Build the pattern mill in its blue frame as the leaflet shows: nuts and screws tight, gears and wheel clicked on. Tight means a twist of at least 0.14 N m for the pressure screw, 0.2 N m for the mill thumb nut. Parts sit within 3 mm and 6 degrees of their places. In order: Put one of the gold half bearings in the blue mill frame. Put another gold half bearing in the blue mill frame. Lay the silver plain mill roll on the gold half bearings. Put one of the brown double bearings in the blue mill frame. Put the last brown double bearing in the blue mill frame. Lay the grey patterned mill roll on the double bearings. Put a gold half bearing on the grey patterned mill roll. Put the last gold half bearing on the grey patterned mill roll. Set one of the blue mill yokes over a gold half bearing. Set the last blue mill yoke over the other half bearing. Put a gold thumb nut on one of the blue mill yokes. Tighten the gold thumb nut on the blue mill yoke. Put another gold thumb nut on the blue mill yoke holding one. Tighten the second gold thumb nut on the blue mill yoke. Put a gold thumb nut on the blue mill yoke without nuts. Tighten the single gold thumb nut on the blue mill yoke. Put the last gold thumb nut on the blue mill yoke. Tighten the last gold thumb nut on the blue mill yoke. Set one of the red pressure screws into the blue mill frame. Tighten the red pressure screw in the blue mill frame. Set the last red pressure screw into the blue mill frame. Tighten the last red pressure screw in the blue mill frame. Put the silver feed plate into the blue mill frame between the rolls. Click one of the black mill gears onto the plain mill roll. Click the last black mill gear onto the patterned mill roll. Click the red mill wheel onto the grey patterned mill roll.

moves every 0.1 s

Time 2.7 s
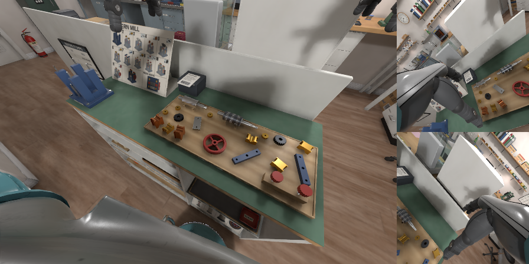C551 R577512322500600500534500594096t515488623i521606624m504606625e607499248 L473513325500600500467500406096t515512623i521394624m504394625e400497295 E520552

hold
R500497499e500503504 L500497499e502502505
R499489499e499505510 L500489498e506503513
R499480499e496501513 L500481499e510500516
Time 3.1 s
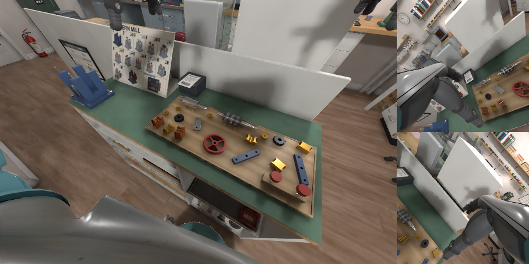C551 R577511323500600500533500594096t515488623i521606624m504606625e607502250 L474512325500600500467500406096t515512623i521394624m504394625e401501299 E520552

R500475499e493497513 L499476499e512496515
R500473499e490495513 L499474499e514494514
R500476501e490493511 L500475501e513492512
R500481502e491493509 L501480502e512492510
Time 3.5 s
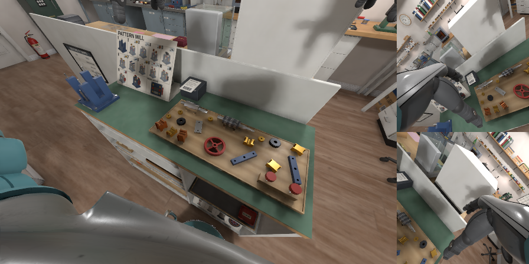C551 R578510326500600500534500594096t515488623i521606624m504606625e605509259 L474511329500600500467500406096t515512623i521394624m504394625e408508308 E520552

R501488502e493498508 L501487502e509495508
Re494505509 Le506500506
hold
L500501501
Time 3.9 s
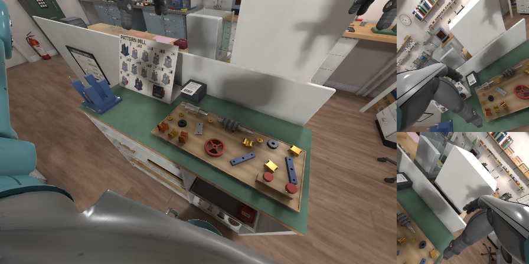C551 R579512328500600500534500594096t515488623i521606624m504606625e603514263 L475513331500600500467500406096t515512623i521394624m504394625e411511312 E520552

hold
hold
hold
B500502501
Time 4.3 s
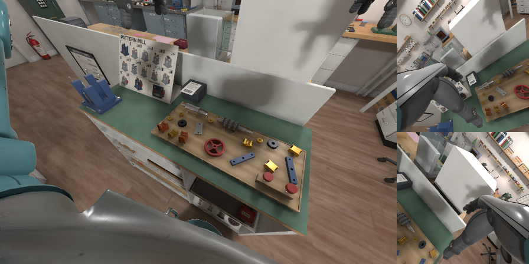C551 R579512328500600500534500594096t515488623i521606624m504606625e603514263 L475513331500600500467500406096t515512623i521394624m504394625e411511312 E520552

B501507502
B503515503
B504523505
B505530508
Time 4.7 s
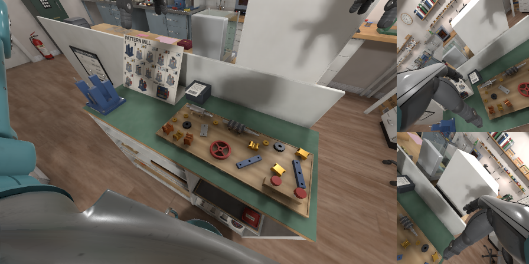C551 R579512328500600500533500594096t515488623i521606624m504606625e604514262 L475513331500600500467500406096t515512623i521394624m504394625e412511311 E520552

B506536509
B507542510
R499500501 B507548512
B508554514
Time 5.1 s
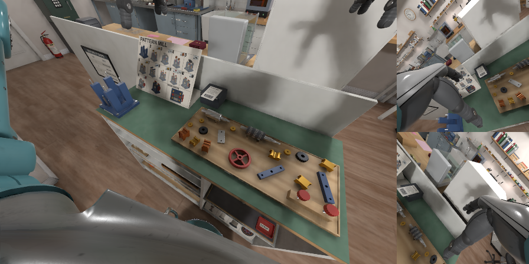C551 R579512328500600500534500594096t515488623i521606624m504606625e605514262 L475513331500600500467500406096t515512623i521394624m504394625e414511311 E520552

B509558515
B510562515
B510565516
B510568517
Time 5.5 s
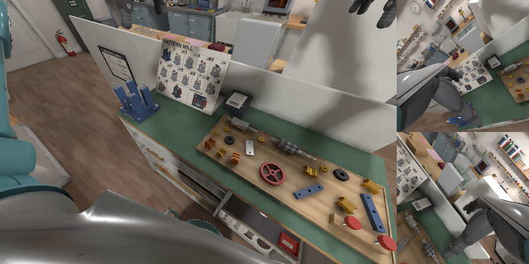C551 R579512328500600500533500594096t515488623i521606624m504606625e606514261 L475513331500600500467500406096t515512623i521394624m504394625e415511310 E520552

B510569518
B511570518
B511571518
B511570517
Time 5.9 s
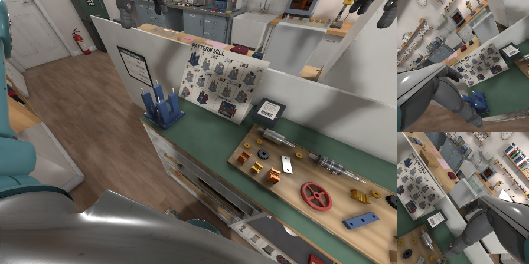C551 R579512328500600500534500594096t515488623i521606624m504606625e606514261 L475513331500600500467500406096t515512623i521394624m504394625e415511310 E520552

B510569517
B510567517
B510564516
B509559515
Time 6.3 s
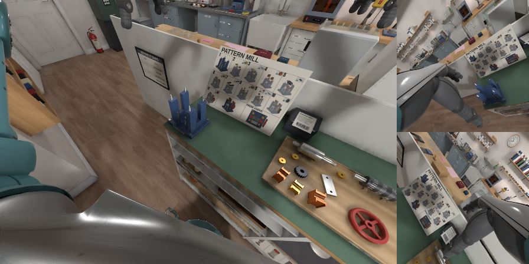C551 R579512328500600500534500594096t515488623i521606624m504606625e606514261 L475513331500600500467500406096t515512623i521394624m504394625e415511310 E520552

B509555514
B508551512
B507545511
B506539510
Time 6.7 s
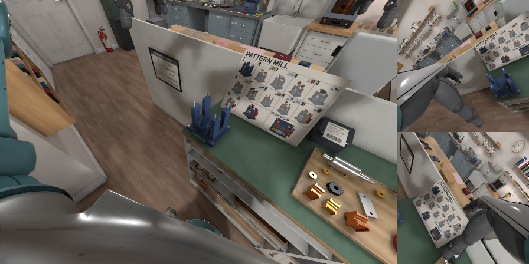C551 R579512328500600500534500594096t515488623i521606624m504606625e605514262 L475513331500600500467500406096t515512623i521394624m504394625e414511311 E520552

B505532508
B504526506
B503519505
B502511503
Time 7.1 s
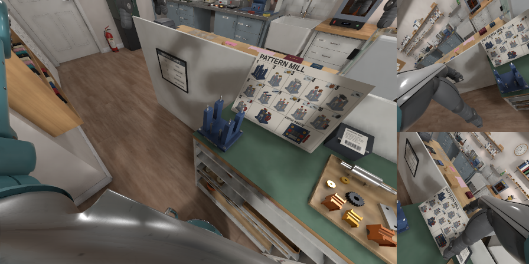C551 R579512328500600500534500594096t515488623i521606624m504606625e604514263 L475513331500600500467500406096t515512623i521394624m504394625e412511311 E520552

hold
hold
hold
hold
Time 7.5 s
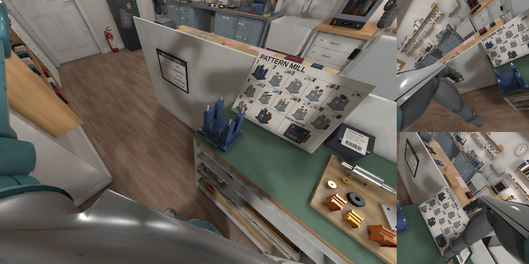C551 R579512328500600500534500594096t515488623i521606624m504606625e602514264 L475513331500600500467500406096t515512623i521394624m504394625e411511312 E520552

hold
hold
hold
hold
hold
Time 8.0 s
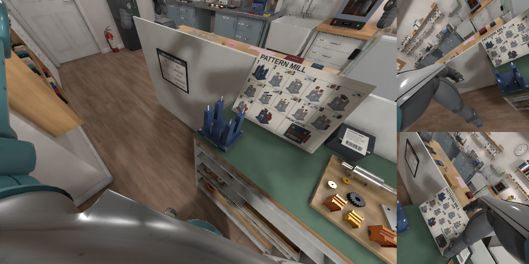C551 R579512328500600500534500594096t515488623i521606624m504606625e603514264 L475513331500600500467500406096t515512623i521394624m504394625e411511312 E520552

Ri501500500m501500500
Ri502500500m502500500
Ri502500500
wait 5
R501501500
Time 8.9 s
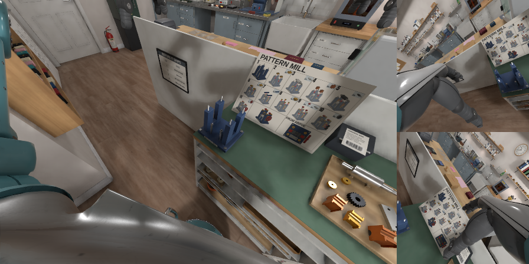C551 R579512328500600500534500594096t515488623i523605624m506606625e603514264 L475513331500600500467500406096t515512623i521394624m504394625e411511312 E520552

R503504501500499502500
R505508502499499503500
R508512503498498505500
R512516505498497507500e506518501 Le500500500
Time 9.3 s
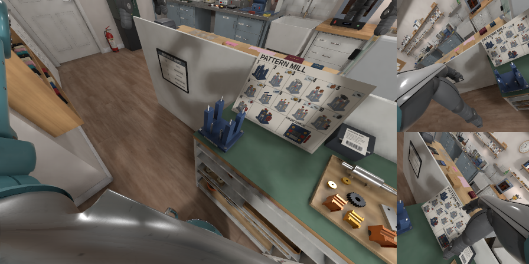C551 R581516329495600498531503595096t515488623i523605624m506606625e604517263 L475513331500600500467500406096t515512623i521394624m504394625e411511312 E520552

R515520505499497508500e509524499
R518525505498497509500e510528497
R521529504498497510500e510529497
R525533503499498512500e512533494
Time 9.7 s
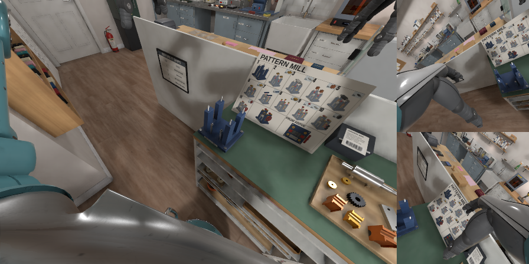C551 R589527331481598495526510596096t515488623i523605624m506606625e608527263 L475513331500600500467500406096t515512623i521394624m504394625e411511312 E520552

R529538502499499512500e513536490
R533541500499499513500e513537487
R536545496500500513500e513539484
R540549493500502512500e512541480
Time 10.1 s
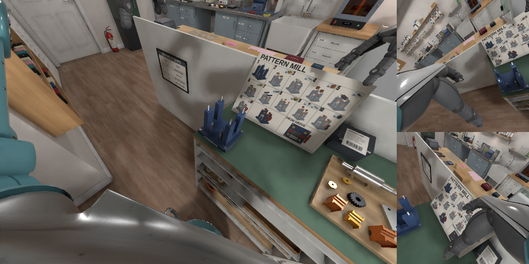C551 R602544330463593495523515596096t515488623i523606624m506606625e614543257 L475513331500600500467500406096t515512623i521394624m504394625e411511311 E520552

R543552488501503512500e511541476
R546554483501504511500e510540472
R549556476501506509500e509538467
R551557470501508508500e508536464
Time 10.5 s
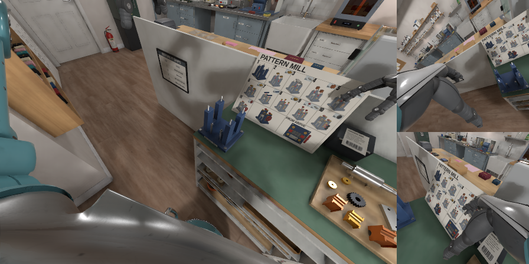C551 R621567322449586499527517595096t515488623i523606624m506606625e618560246 L475513331500600500467500406096t515512623i521394624m504394625e411511312 E520552

R552556464501509506500e507533460
R553555457501509503500e506529458
R553552451501510501500e504524455
R552547445500510499500e503519454
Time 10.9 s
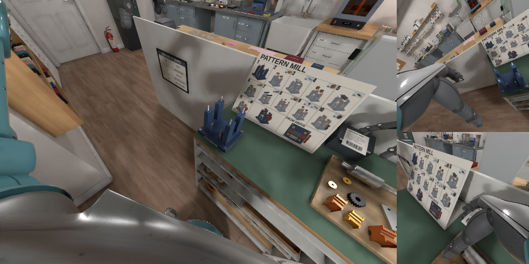C551 R643589304445583509539517590096t515488623i523606624m506606625e620572228 L475513331500600500467500406096t515512623i521394624m504394625e411511312 E520552

R551542440499510496500e502514454
R550536437498510494500
R548528435498510492500
R545521435497509491500
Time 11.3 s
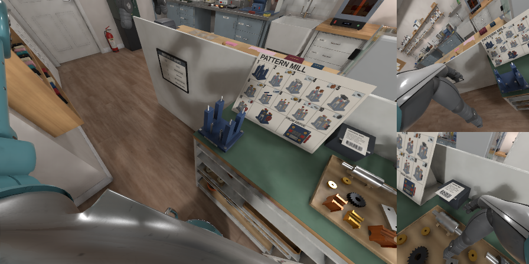C551 R665603278454588515554514583096t515488623i523606624m506606625e621576209 L475513331500600500467500406096t515512623i521394624m504394625e411511312 E520552

R541514436496507489500
R538508438495506488500
R536501442495505488500e500489467
R533496447495504488500e501485469
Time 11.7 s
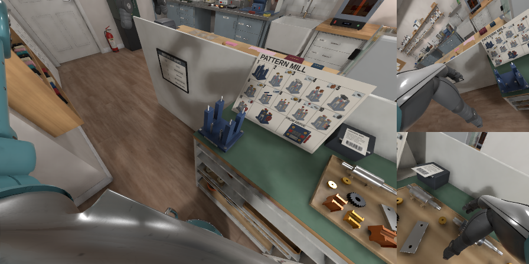C551 R681606252471595513562509578096t515488623i523606624m506606625e621574194 L475513331500600500467500406096t515512623i521394624m504394625e411511312 E520552

R529492452495503488500e501485473
R526489457495502489500e501485478
R523487463495502489500e502486482
R520486469495501490500e501486485
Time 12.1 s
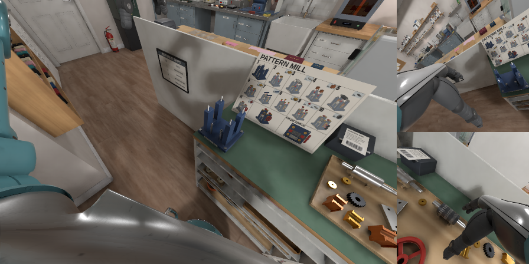C551 R693602234487599507566504575096t515488623i523606624m506606625e621568184 L475513331500600500467500406096t515512623i521394624m504394625e411511312 E520552

R517486475495500491500e501487488
R514487479496500492500e501488489
R512489484496500493500e501490492
R509490488497500495500e501492495
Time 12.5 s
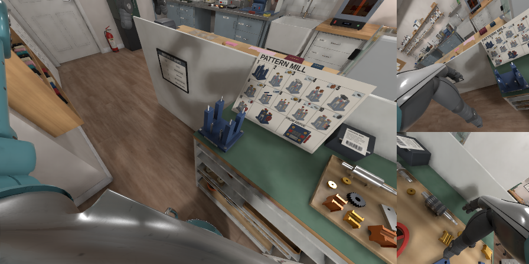C551 R699597226497600502566501575096t515488623i523606624m506606625e622563179 L475513331500600500467500406096t515512623i521394624m504394625e411511312 E520552

R506493491498500496500e501495496
R504496495
R502498498499500499500
hold
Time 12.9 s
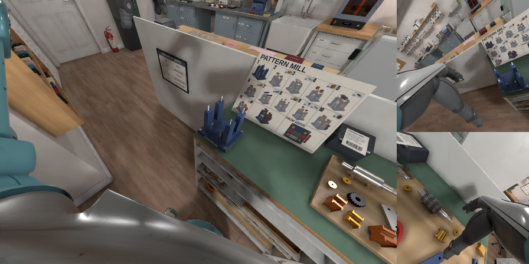C551 R700595224500600500566500575096t515488623i523606624m506606625e622561178 L475513331500600500467500406096t515512623i521394624m504394625e411511312 E520552

hold
hold
E489499
E464497
E430495
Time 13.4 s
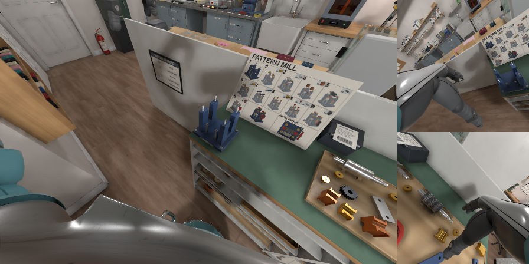C551 R700595240500600500560500580096t515488623i523606624m506606625e625561188 L467513328500600500474500403096t515512623i521394624m504394625e404511304 E515551

E398493
E377491
E371491
E381491
